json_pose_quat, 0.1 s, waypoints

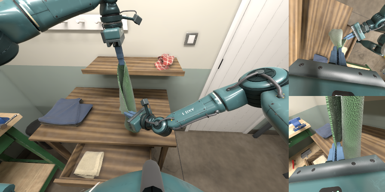R 464 108 1023, 56 75 -34, 80 -60 -1, 3. L 534 119 1262, 0 -9 -100, -100 -9 0, 3. Base. Head 3 40. Camera 114 4 1436, 76 4 -64, 5 -100 0
{"right": {"position": [0.464, 0.108, 1.023], "rotation": [0.260, -0.734, -0.362, -0.512], "gripper": 0.003}, "left": {"position": [0.534, 0.119, 1.262], "rotation": [0.031, 0.737, -0.674, 0.032], "gripper": 0.003}, "base": [0.000, 0.000, 0.000], "head": [0.052, 0.700]}

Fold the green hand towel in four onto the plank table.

{"right": {"position": [0.463, 0.107, 1.023], "rotation": [0.262, -0.733, -0.368, -0.509], "gripper": 0.000}, "left": {"rotation": [0.032, 0.736, -0.675, 0.032], "gripper": 0.000}}
